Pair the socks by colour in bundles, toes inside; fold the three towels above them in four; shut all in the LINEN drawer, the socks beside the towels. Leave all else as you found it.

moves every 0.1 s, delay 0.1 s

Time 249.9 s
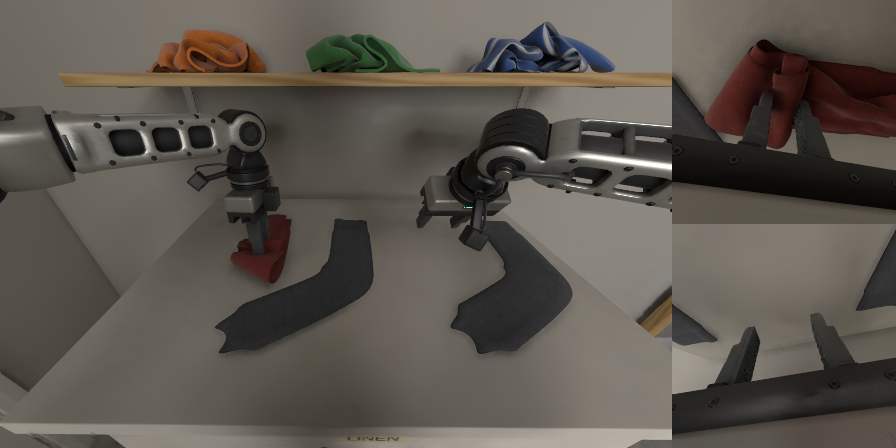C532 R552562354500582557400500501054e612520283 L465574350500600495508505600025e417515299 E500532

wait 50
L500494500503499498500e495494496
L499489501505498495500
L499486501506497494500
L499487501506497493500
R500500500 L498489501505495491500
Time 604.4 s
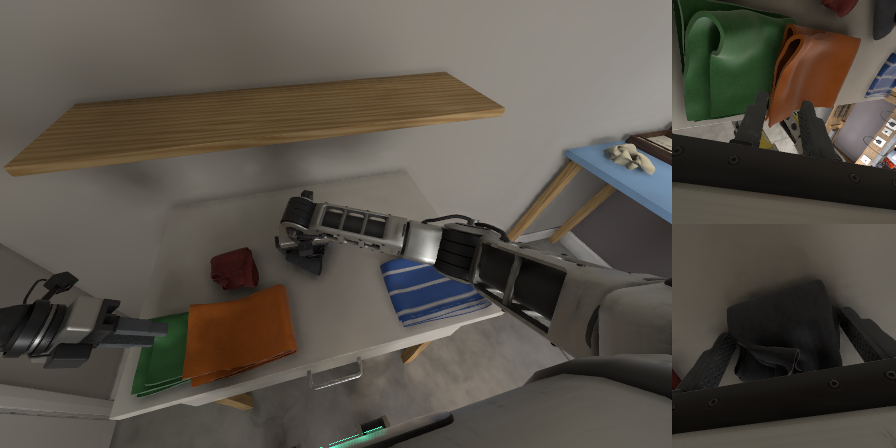C549 R482636351494594534599500517109e553578307 L425613287556581518578441523033e375540214 E486549

hold
R500500500500500500497
hold
R500500500500500500497
hold
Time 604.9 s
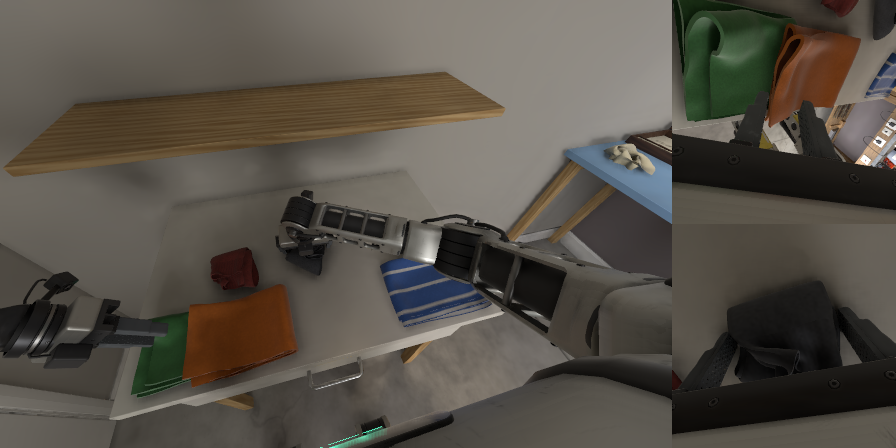C549 R482636351494594534599500517104e553578307 L425613287556581518577441523033e375540214 E486549

R500500500500500500497
hold
R500500500500500500497
hold
R500500500500500500497
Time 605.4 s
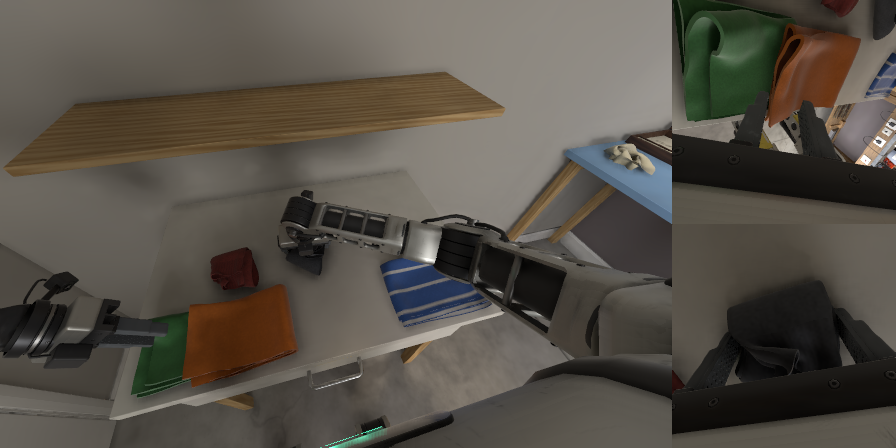C549 R482636351494594534599500517098e553578307 L425613287556581518577441523033e375540214 E486549

hold
R500500500500500500497
hold
R500500500500500500497
hold
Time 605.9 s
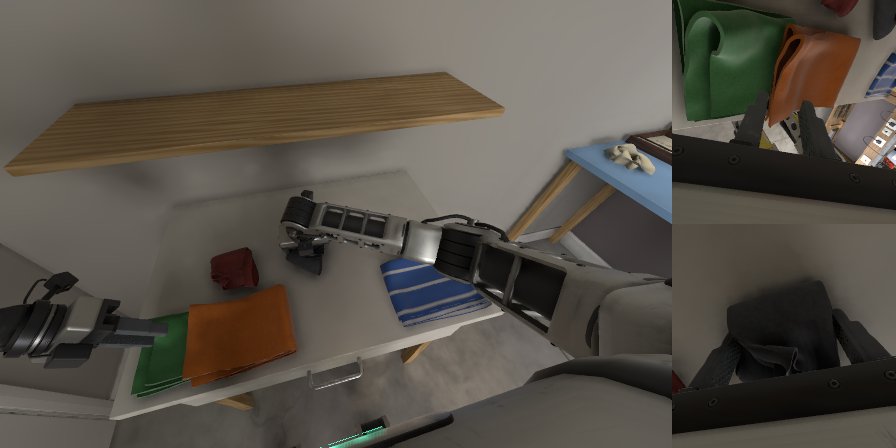C549 R482636351494594534599500517089e553578307 L425613287556581518577441523033e375540214 E486549

R500500500500500500497
hold
R500500500500500500497
hold
R500500500500500500497
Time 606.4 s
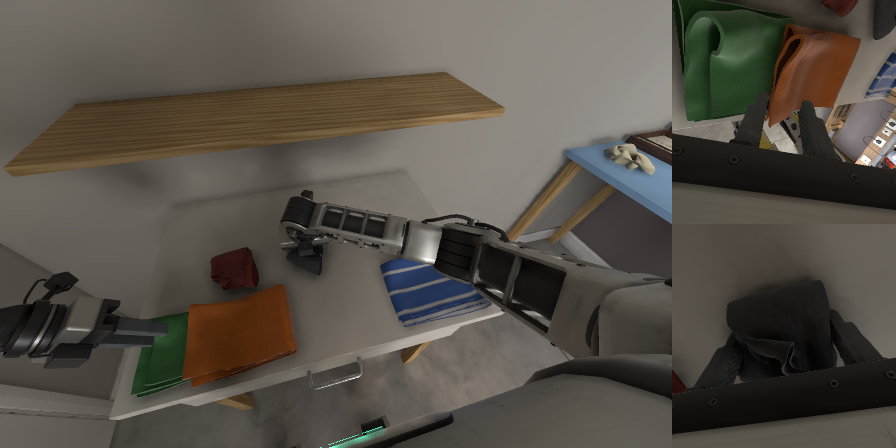C549 R482636351494594534599500517083e553578307 L425613287556581518577441523033e375540214 E486549

hold
R500500500500500500497
hold
R500500500500500500497
hold
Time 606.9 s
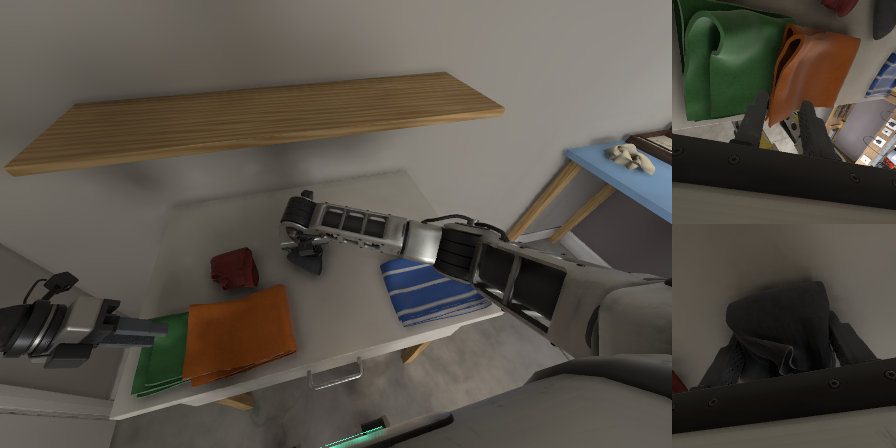C549 R482636351494594534599500517074e553578307 L425613287556581518577441523033e375540214 E486549

R500500500500500500497
hold
R500500500500500500497
hold
R500500500500500500497
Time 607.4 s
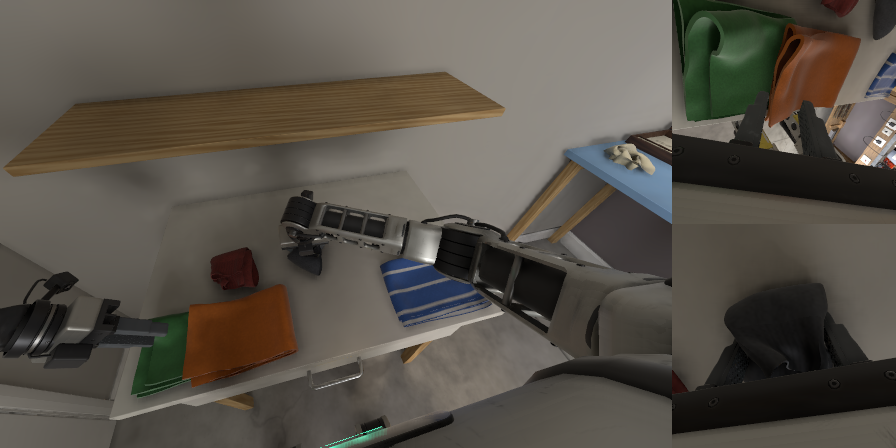C549 R482636351494594534599500517069e553578307 L425613287556581518577441523033e375540214 E486549

hold
R500500500500500500497
hold
R500500500500500500497
hold
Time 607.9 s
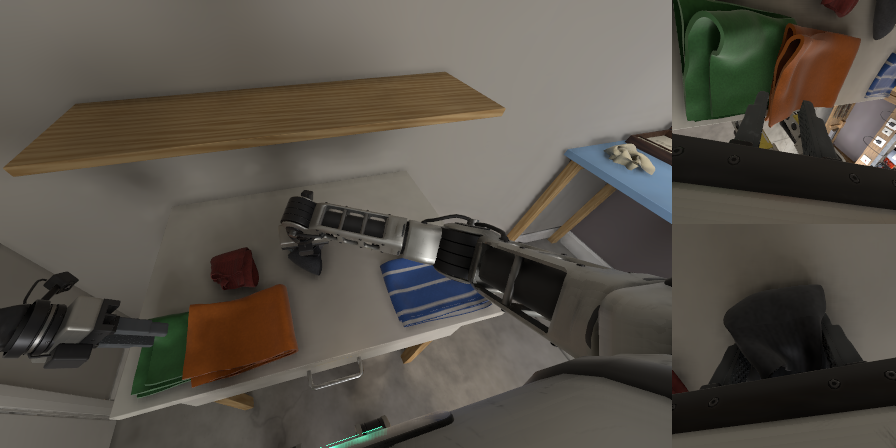C549 R482636351494594534599500517060e553578307 L425613287556581518577441523033e375540214 E486549

R500500500500500500497
hold
R500500500500500500497
hold
R500500500500500500497
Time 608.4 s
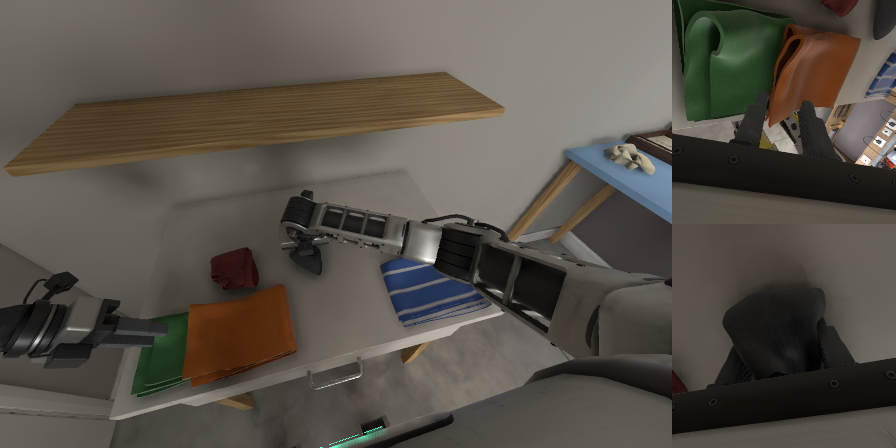C549 R482636351494594534599500517055e553578307 L425613287556581518577441523033e375540214 E486549

hold
R500500500500500500497
hold
R500500500500500500497
hold
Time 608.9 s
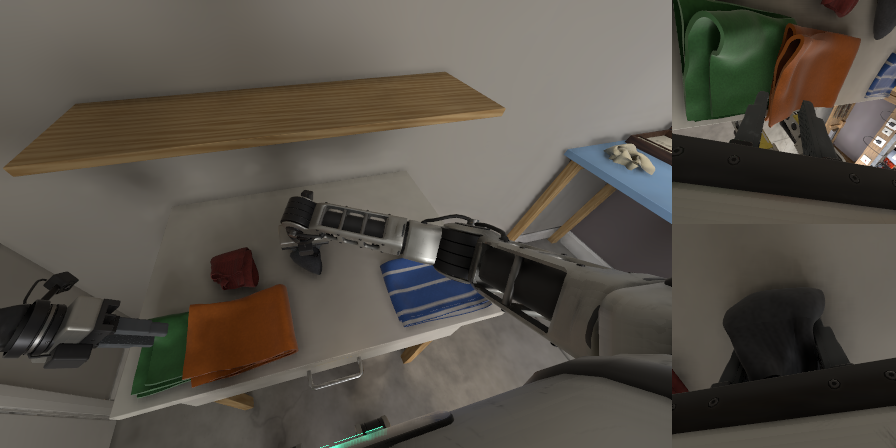C549 R482636351494594534599500517047e553578307 L425613287556581518577441523033e375540214 E486549

R500500500500500500497
hold
R500500500500500500497
hold
R500500500500500500497
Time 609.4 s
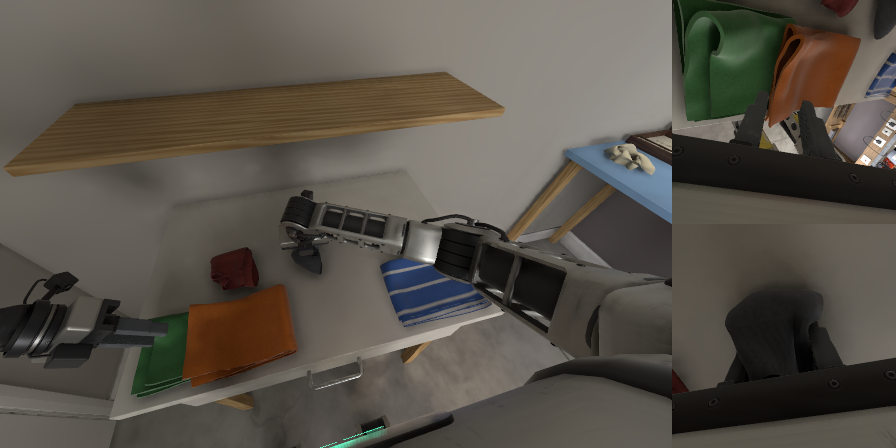C549 R482636351494594534599500517042e553578307 L425613287556581518577441523033e375540214 E486549

hold
R500500500500500500497
hold
R500500500500500500497
hold
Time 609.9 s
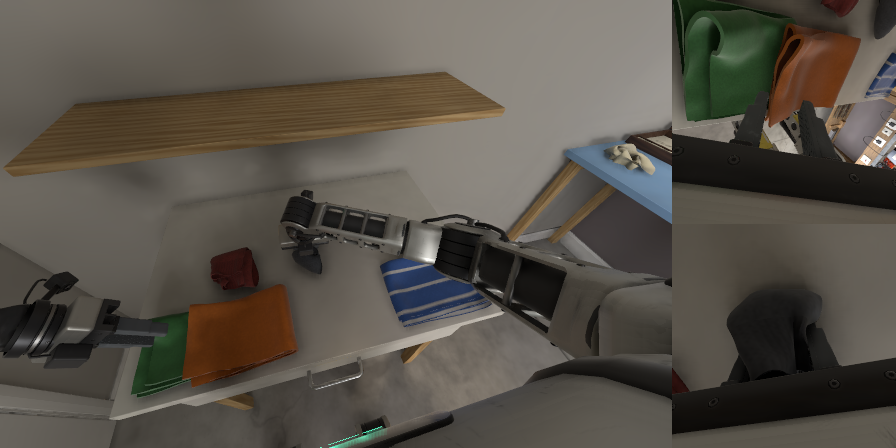C549 R482636351494594534599500517035e553578307 L425613287556581518577441523033e375540214 E486549

R501501500500500500497
hold
R500501500500500500497
hold
R500500500500500500497
